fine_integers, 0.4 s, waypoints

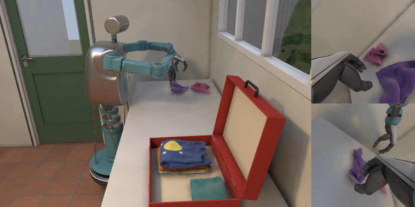R 503 79 132, 0 0 -100, 41 91 0, 37, tips 15 21 124, 21 73 126, 4 73 126. L 601 267 162, 0 0 -100, -99 11 0, 41, tips 15 -19 125, 21 -75 125, 4 -75 126. Base. Camera 309 -1892 749, 3 92 -38, 100 -5 -5
50281,7928,13209,-6602,-30701,51,3674,1461,2099,12424,2128,7275,12552,401,7273,12560,60065,26666,16197,-20938,23419,66,4094,1478,-1882,12452,2142,-7463,12535,399,-7488,12554,0,0,0

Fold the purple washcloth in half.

51647,10874,10227,-4612,-31075,14,3652,1475,2073,12501,2124,7244,12549,435,7242,12555,61597,28009,14770,-21676,22757,-48,4127,1507,-1940,12455,2138,-7453,12532,404,-7452,12549,-3,-22,-1
